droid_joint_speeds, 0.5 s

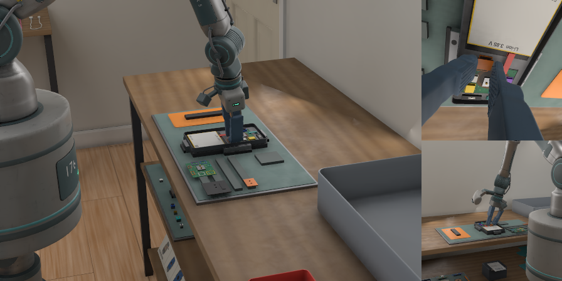R joints -23 48 110 46 19 -37, 507 268 45, 4 27 -96, -30 92 25, 21. Torso joints 232. Base. Camera 574 -1356 706, -7 92 -39, 100 6 -4

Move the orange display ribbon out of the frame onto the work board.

[0.01, 0.02, -0.01, 0.05, 0.01, -0.07, 0.77, 0.000, 0.000, 0.000, 0.000]
